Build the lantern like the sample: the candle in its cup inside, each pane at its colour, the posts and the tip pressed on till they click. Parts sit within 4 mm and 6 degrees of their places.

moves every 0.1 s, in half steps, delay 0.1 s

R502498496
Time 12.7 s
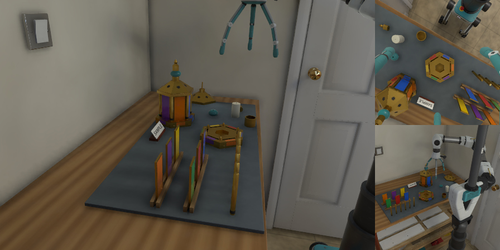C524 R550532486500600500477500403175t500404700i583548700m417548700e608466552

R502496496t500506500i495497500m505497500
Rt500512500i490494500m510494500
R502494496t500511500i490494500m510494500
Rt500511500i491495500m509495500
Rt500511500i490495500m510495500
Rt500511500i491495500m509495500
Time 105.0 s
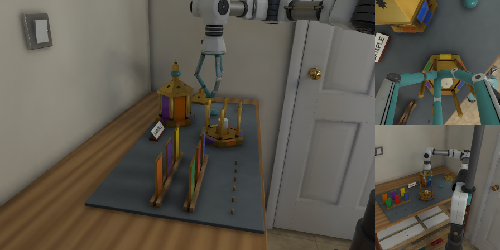C524 R520572487501600500598500482000t500494698i505503698m495503698e586499548

R501538498
R504532500t500505499i495497498
Rt500507499m509493497
Rt500509499i491493497m513489496
Rt500511499i486490495m517486494
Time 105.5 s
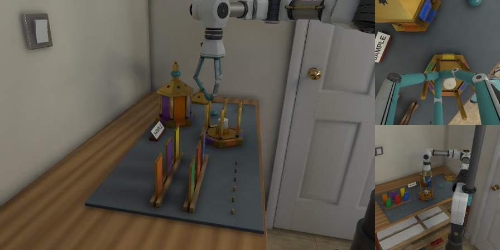C524 R520574486499600500598501482000t500496698i505504698m495504697e585499548

R503530503t500513499i488491495m519483492
Rt500514497i492494496m520481490
R503518503t500516495i494496497m522479487
R505494504
R500480485
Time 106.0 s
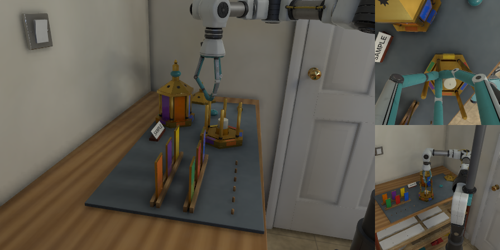C524 R520573487499600500598501482000t500497699i506505698m496505699e585499548

R495478447t500501498i495496498m504496498
R489480416m503497498
R488488405e443474452
R491500423
R496512454t500504499
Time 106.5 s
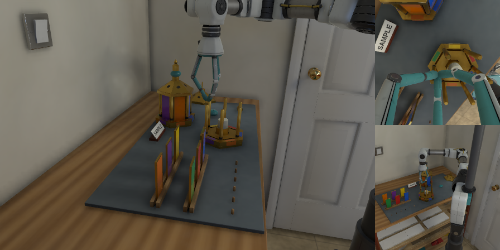C524 R517571475500600500598500482000t500495699i506503698m495503698e578496542

R500526480
R502538495
R503534499
R504532502t500506499m508494497
Rt500508498i490493495m511490494
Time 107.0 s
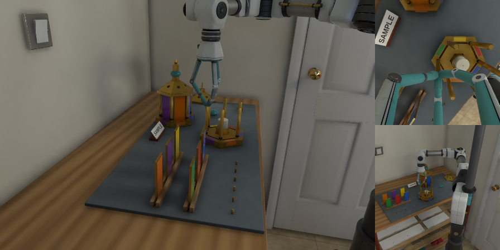C524 R517574471499600500598501482000t500496698i506504698m495504698e574495539

Rt500510498i485489493m515487493
Rt500511498i481486490m519483490
Rt500513498i477483488m521481489
R503526503t500511498i482487491m516485492
R503506503t500504499i494496498m505495498
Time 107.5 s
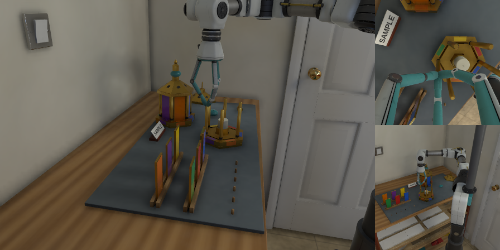C524 R517574471499600500598501482000t500496698i505503698m496504698e574495539

R507484499t500499499i501501500m499501500
R530478476t500498499i502502500m498502500
R556474453t500497500i502502500m498502500
R574482439t500492501i506503501m494503501
R572494442t500492501i505502501
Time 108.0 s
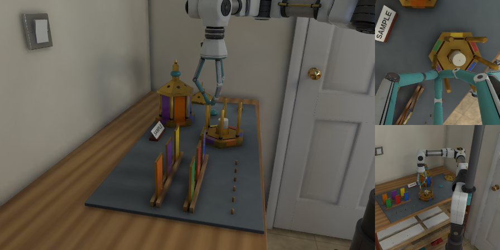C524 R521571467500600500598500482004t500493698i508505698m493506698e574495539

R549506459t500494501i504501501m496501501
R528514477i502501501m498500501
R512528492
R505538498m499500500
R503532499e504502502
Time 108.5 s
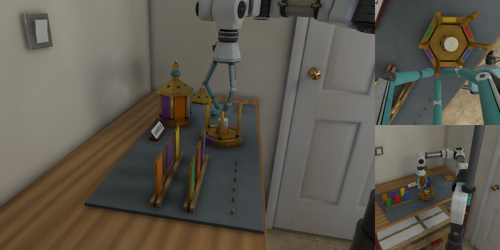C524 R529574461500600500598500482017t500485699i513508700m487507700e572495538

R503518499
hold
hold
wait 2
Rt500504500i496497500m504498500
hold
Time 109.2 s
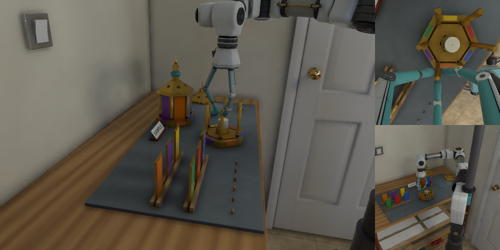C524 R529577461500600500598500482017t500485699i513508700m487507699e572495538

Rt500504500i496498500m504498500
Rt500503499i495497498m504498499
Rt500507497i490494495m509495496
hold
R503496499i491495496
R503492499
R503490499
R503490499i491494496m509495496
Rt500507498i489493496m510494496
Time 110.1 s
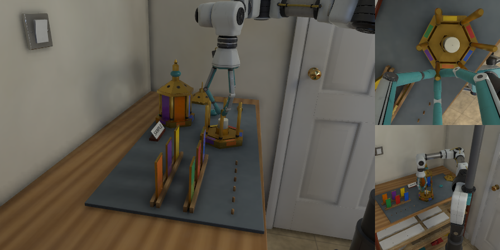C524 R529577461500600500598500482008t500490698i509505699m491505699e572495538

Rt500508497i488493495m512493495
Ri487493495m513493495
hold
Rt500506498i491494496m510495496
Rt500502500i497498499m503498499
R503496499t500499500i501500500m499500500
R503498499t500499500i501501500m499501500
R504498500t500498500i501501500m498501500
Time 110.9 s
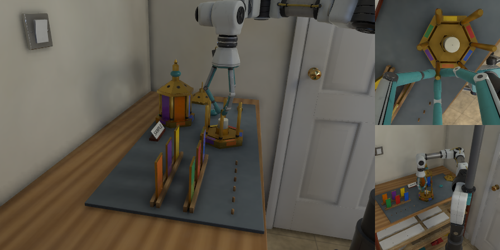C524 R529577461500600500598500482010t500489699i510506700m490506699e572495538

R504480500t500498500i501501500
R499458502
R477454522t500499500i502501500m499501500
R450466543t500499501m499501500
R437484557t500498501m499501500
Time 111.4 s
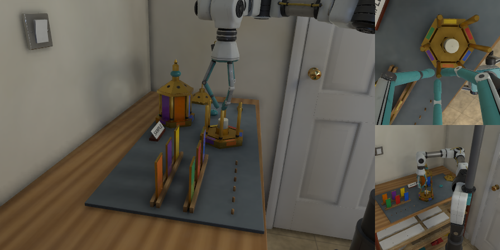C524 R527572463500600500598500482015t500487699i512507700m488507699e573494538

R438500555
R458526540t500499500
R479544521
R495542506
hold
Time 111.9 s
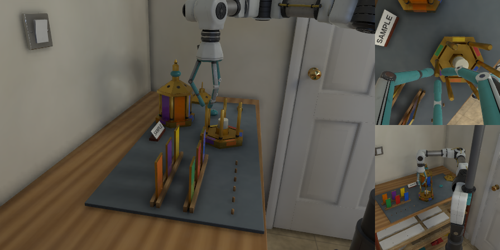C524 R517575471500600500598500482017t500485700i513508700m487508700e574495539

hold
hold
hold
Rt500503500i497498500m502498500
Rt500505500i495497500m504497500
Rt500505500m504497500
